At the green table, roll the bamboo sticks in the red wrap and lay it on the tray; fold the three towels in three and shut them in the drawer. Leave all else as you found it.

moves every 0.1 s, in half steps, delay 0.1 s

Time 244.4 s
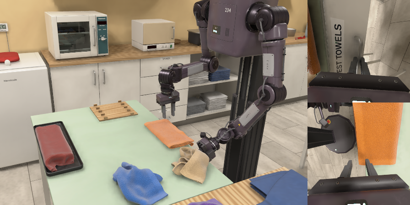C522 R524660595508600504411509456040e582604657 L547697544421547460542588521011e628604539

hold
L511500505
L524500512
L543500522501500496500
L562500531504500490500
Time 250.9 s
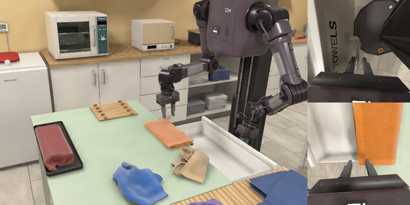C522 R524660595508600504411509456040e582604657 L617699579472595486585531543026e644596522

hold
L501498501
L507476493505500491500
L512446481509502481500
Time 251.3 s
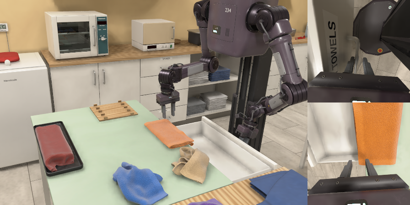C522 R524660595508600504411509456040e582604657 L617699579473595486585531543026e644596522

L508454483507502484500
L503482494
L500498500501500499500
hold
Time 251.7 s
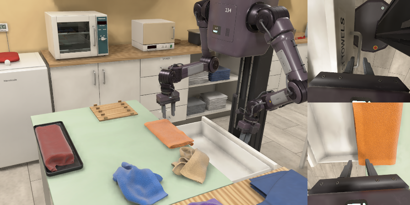C522 R524660594508600504411509456040e582604657 L619691576482598491588520543026e645590513

hold
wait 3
L500500503
hold
hold
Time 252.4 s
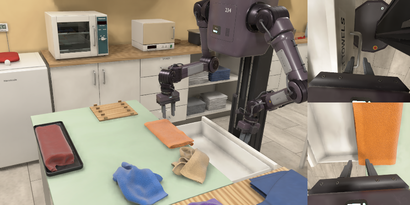C522 R524660595508600504411509456040e582604657 L619691577482598492588520543026e645590512

R514498505495500509520 L503468494501500499534
R526494508491500519500 L503438486501500496500
R531492511491500521500 L502426483503500494500
R530494509489500520500 L498430484
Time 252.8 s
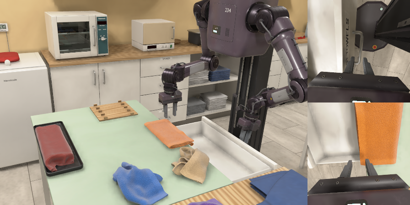C522 R527659595501600501410501456040e583603665 L619684575484598492588518543026e646587509

R521498507486500523500 L478450485497500506500e488494486
R514502503486500526500 L457470490492500514500
R509502503488500524500 L450480491491500519500
R509502503488500521500 L453482491491500519500
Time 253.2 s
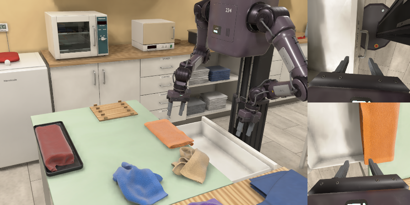C522 R532658596483598492412481456060e571597686 L614673572480598491588522543060e645586506

R510502501489498520500 L460484492490500516500e503516523
R511504505491498519500e384456505 L464486494492500514500e512512522
R513504507490500516500 L469486492493498513500e512508520
R514502505492500514500 L470486494493498513500e510506518
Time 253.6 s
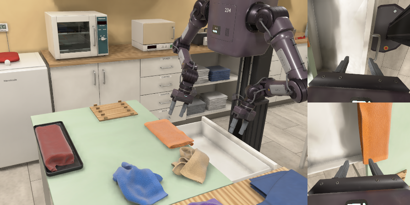C522 R533659597468593483417464458060e543587693 L605669570469594485584535541060e645589510

R511502505492500517500e424484446 L467486494493500516500e509506517
R510504507492500520500e438498432 L464486494493500516500e516506518
R511502508492500520500e459512422 L462484494492500514500e523504522
R511500505491500521500e501532438 L457480492492500517500e526502525
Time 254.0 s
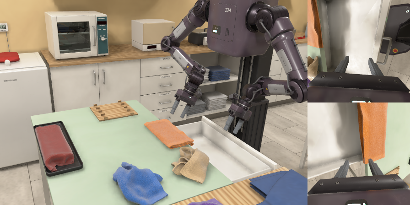C522 R535659597456587477422450462060e526584682 L597666568459589480580546540060e647590514

R511502503488500524500e565552490 L452484490491500521500e522502524
R506506503489502526500e603552532 L447496488488500524500e516506527
R500510506489502526500e591536532 L442506486486500526500e515508531
R496510502488500527500e570524520 L437508484486500529500e513510532
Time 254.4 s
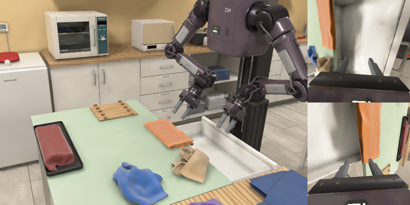C522 R536660598442576470432434466060e536592678 L586663566446580474572560536060e652591519

R494510497486500526500e561520511 L436508483486500529500e511512535
R496510496486500526500e557518504 L436508483486500529500e507512539
R497510497488500527500e554516499 L437508482486500529500e504514542
R497510497486500526500e552514495 L439508483486500529500e498514545
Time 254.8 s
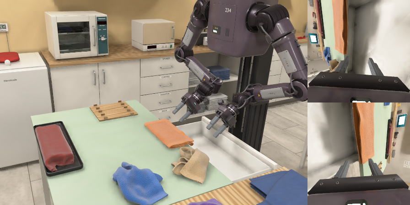C522 R535662597428559464447419474060e550597681 L572665562431564466557577528060e654593528

R497508497486500526500e552514492 L440508484486500529500e483520541
R497508497486500526500e552514486 L439508486486500529500
R499508499489500523500e545512485 L446506487488500524500
R499504499493500513500e525506491 L472502492492502514500
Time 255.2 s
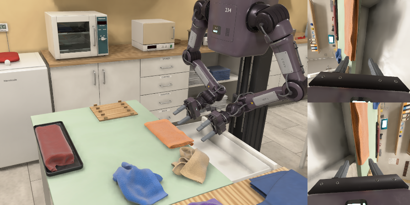C522 R534664597418540459465408483060e561600679 L558667558419543460538590519060e650598537

L494500497
L500500500500500500500
hold
R494504497 L494500494500500503500
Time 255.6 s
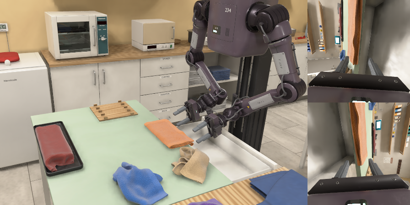C522 R533665596416534458470406485060e564601678 L554668557416536459533593516060e647599538

R476514488499500504500e513504490 L474502481496498507500
R460522478497500506500e522506485 L456504471495496509500e481510515
R460516478e518504490 L457504473497498506500e489506514
R464506482e508502497 L464502480
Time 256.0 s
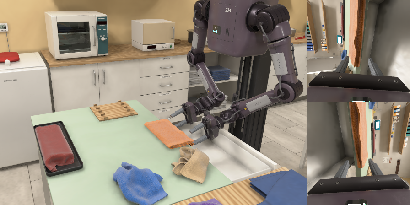C522 R528668594415531458472405486060e567601676 L549668553415532457528595514060e645601540

R467502485e503502497 L469500484
R473498488 L471498486
R486488492 L486490492
R496480499 L497480497
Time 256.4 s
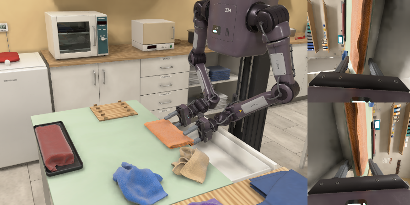C522 R521669590415531457472405487060e568602675 L541669549415531457528595514060e642602540

R501476501 L503476503
R504478501 L503478503
hold
R501496501 L501496499
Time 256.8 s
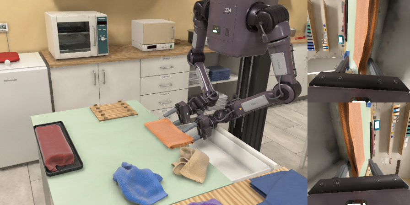C522 R520664590415531457472405486060e566601677 L540664549415531457528595514060e643601538

hold
hold
hold
R501500501499500501496 L501498501500500500496
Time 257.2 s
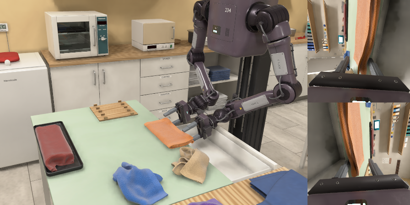C522 R520664590415531457472405486060e566601678 L540664549415531457528595514060e643601537

hold
L501500501
R501498499
R501498499500500500496 L501498501500500500496
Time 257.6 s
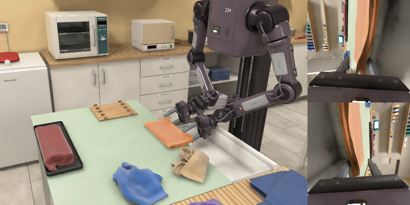C522 R520664590415530457473405487056e566601678 L540664549415531457528595514056e643601537

hold
R501498501500500500496 L503500500500500500496
hold
R501500501500500500496 L500500500500500500496
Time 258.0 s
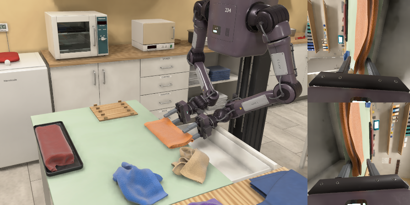C522 R520664590415530457472405487048e566601678 L540664549415531457528595514048e643601537

L500498500
R501500501500500500496 L501498501500500500496
hold
R503498500501500501496 L501498501501500501496
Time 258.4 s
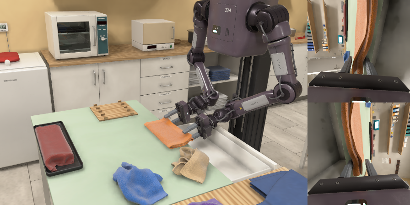C522 R520664590415531457472405487040e566601678 L540664549415532457528595514040e643601537

hold
R501498501500500500496 L503500500499500501496
hold
R500500500500500500496 L501498501500500500496
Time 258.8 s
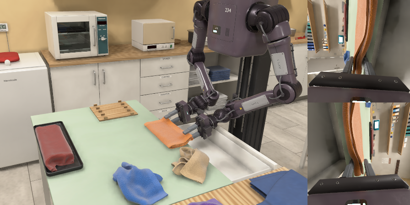C522 R520664590415531458473405486032e566601678 L541664549415531457527595514032e643601537

hold
R503498500500500500496 L500500500500500500496
R501498501
R501500501500500500496 L501498501500500500496
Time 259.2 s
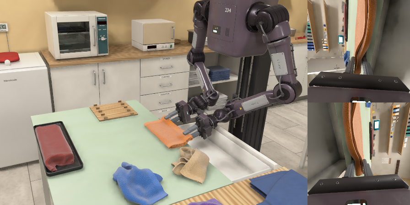C522 R520664590415531457472405486024e566601678 L540664549415531457528595514024e643601537

hold
R501498501500500500496 L503500500500500500496
hold
R503500500500500500496 L500498500500500500496
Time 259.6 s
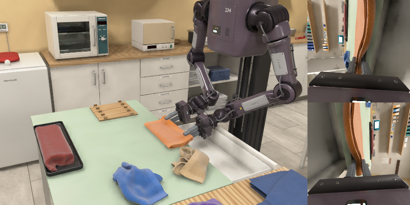C522 R520664590415531458472405486017e566601678 L540664549415531457528595515016e643601537

hold
R500498500499500501496 L501498501500500500497
hold
R501498501500500500497 L503500500500500500497
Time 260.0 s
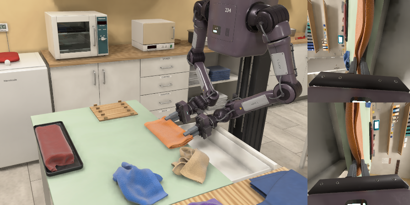C522 R520664590415530457473405487012e566601678 L540664549415531457528595515010e643601537

hold
R501500501500500500497
hold
hold
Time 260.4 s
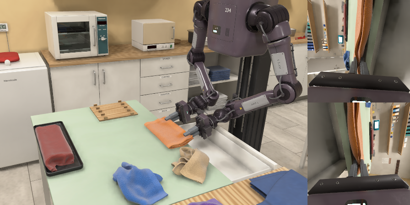C522 R520664590415531457473405486008e566601678 L540664549415531457528595515008e644601537

hold
R514480503504500493497 L513480504503500494500
R527462506508500486500e506484537 L524462509507500487500
R533456512508500483500e516482541 L531456511508500483500
R531458513507500484500e515484536 L531456511508500483500
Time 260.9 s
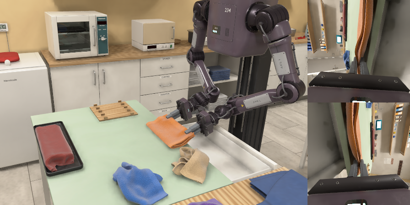C522 R523660590417537458467407484007e567599682 L543660550417537458532593517008e647599534

R531464513508500483500e521484533 L534462513508500483500
R534468516509500481500e529482530 L534468516509500481500
R539470518511500480500e527482526 L537472519511500480500
R536478518509500481500e529484522 L536478518509500481500
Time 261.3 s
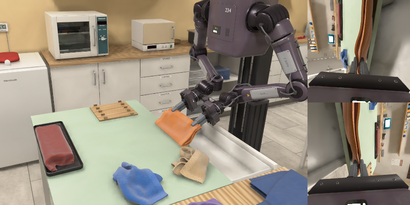C522 R530652593423550461455413478007e572595689 L550652553423550461545586523008e653595530

R526506514508500486500e531490511 L526506514507500484500
R514536508505500489500e520498500 L514536508505500489500
R510550504504500490500 L509548505505500491500
R509550505504500493500 L507550504504500493500
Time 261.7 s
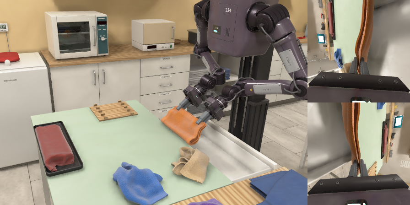C522 R536653596429561464446421473007e577593692 L556653556429561465555579528008e656593530

R503548503503500494500 L506550503503500494500
R500548500501500496500 L501550501501500496500
R500548500501500496500 L499548499501500496500
R499548499501500496500 L499548499
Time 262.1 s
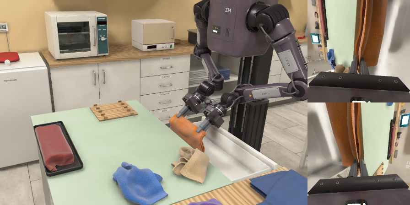C522 R537664597432564466443423471007e577594690 L557664556432565466558576529008e654595531

R497548497501500496500 L499548499503500497500
R499544499 L499544499
R500528500 L500526500500500497500
R501508501501500499500 L501508501
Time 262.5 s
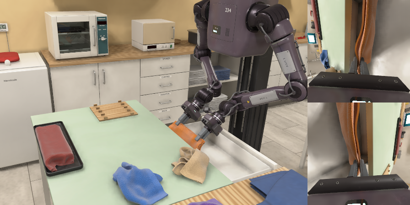C522 R536675596433566466441425471007e577596687 L556675556433566467559575530008e652596533

L501500501501500499500
hold
hold
hold
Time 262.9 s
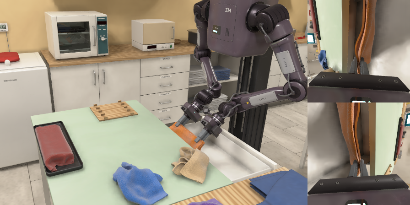C522 R536676597433566466441425470007e577597686 L556676556434567467560574531008e652597534

hold
R507516504501500496500 L507516504500500497500
R516532507503500494500 L516532507501500496500
R523536511504500493500 L524536512504500493500
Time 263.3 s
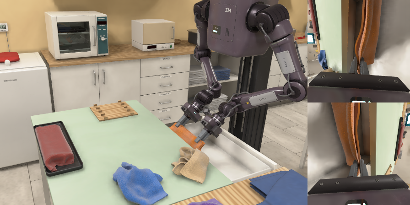C522 R536677597434567467440426470007e577597686 L557677556434568467560574530008e651597534

R530534515505500489500 L530534515505500489500
R531534516507500487500 L531532516507500487500
R531534516507500487500 L530532518507500487500
R526532514507500487500 L526532514507500487500
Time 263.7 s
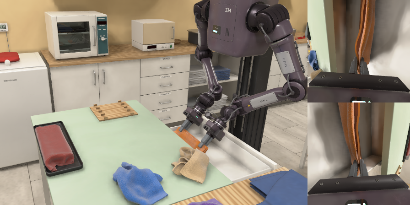C522 R542685599439573469435431468007e579597685 L562685559439573469565568533008e652597536

R521530509507500487500 L521530509507500487500
R519528509507500487500 L519530509507500487500
R519530509505500486500 L519530509507500487500e494502497
R519530509505500486500 L520528511507500487500
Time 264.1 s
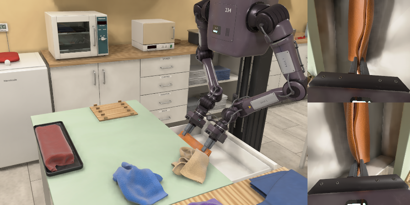C522 R547692602446579473429439464007e580597685 L567692562446580473571560536008e652597537

R519526509507500487500 L519526509505500489500
R511516505 L513516507504500493500
L504506501
L500500500501500499500
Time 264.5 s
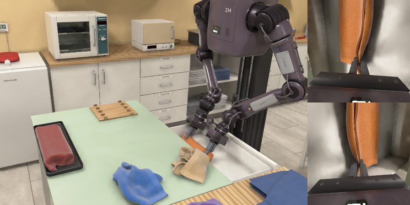C522 R551698604452584476424446462007e580597684 L571697563452585476575553538008e651598537

hold
hold
R501500501
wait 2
R501502501
hold
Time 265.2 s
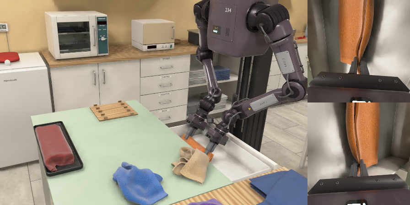C522 R551698604452584476425446462007e580597684 L571697563453585477576553539008e651597537

hold
R500500500
hold
R500500500501500499533 L501500501500500500532
L501500501500500497500
R501500501501500496500
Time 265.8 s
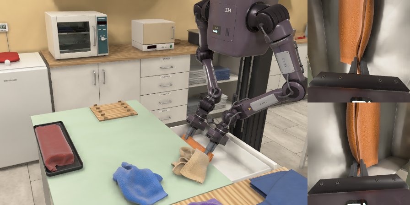C522 R551698604452585476424447462007e580597684 L571697563453585476576553539008e651597537

L500500500503500497500
R501500501501500496500 L500498500503500497500
hold
R506498503504500493500 L507500504503500491500
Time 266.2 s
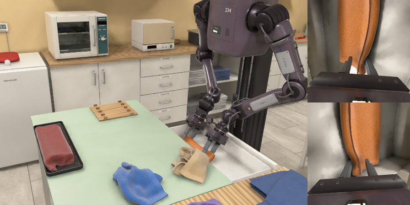C522 R551698604455586477423449462040e580597684 L571697563455586478577551539040e652597536

R517498508509500481500 L517500508509500481500
R524498512514500474500 L523498511512500476500
R524498512514500474500 L524498512514500474500
R523498511512500476500 L523496511514500474500
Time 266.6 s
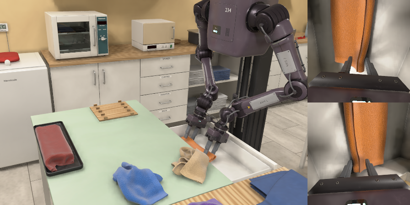C522 R555697606467593484417463458040e580596686 L575697565467593484583536542040e653597535

R520496511511500477500 L521494509511500477500
R519492509509500479500 L519494509509500479500
R519492509511500480500 L517492511511500480500
R513478507508500483500 L513478507510500484500
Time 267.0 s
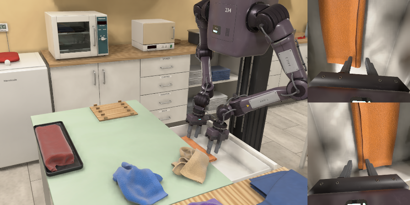C522 R559696608484598492412482456040e581596687 L579696567484598492588518545040e654596535

R506452503 L506450503
R501434499 L500432500
R499428499 L500428500
R490426496500500503500 L490428493499500501500
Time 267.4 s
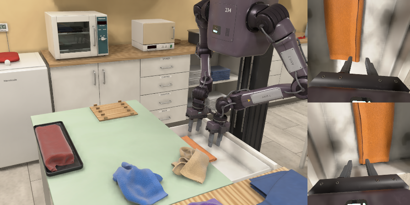C522 R560685608489599494411488455040e581594690 L580684568489599495588512545040e658593534

R473424488496502507500 L473424488496500507500
R463422481496500510500 L461422482495500509500
R460422478496500510500 L460422478495500509500
R467442485496500507500 L469440484496500507500
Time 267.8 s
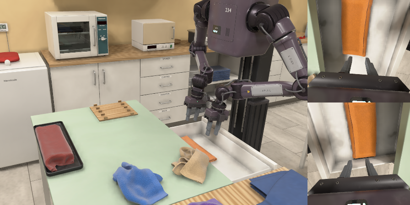C522 R554668605484598492412482456040e571592694 L574667565484598492588517545040e655592524

R486474495 L487474493
hold
hold
hold
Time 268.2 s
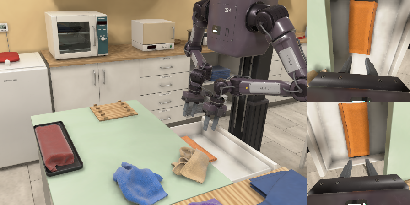C522 R551662604482598490412479456040e563592694 L571662563482598491587520544040e651591518

B500503500
B500513500
B500528500
B500541499
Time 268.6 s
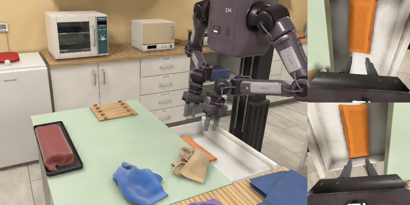C522 R552663602482598490412479456040e565592692 L572662561482598491587520544040e652591516

L507500490 B500549499
B500553499
B500552500
B500546500
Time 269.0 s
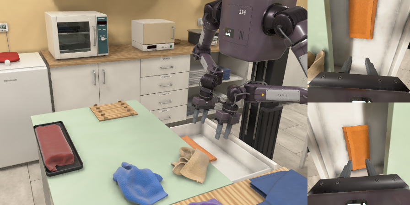C522 R562662581481598491412479456040e573592674 L583662540482598491588520544040e661591498

L497498506499500501500 B500536499
L499498507 B500524499
B500510500
R499500507
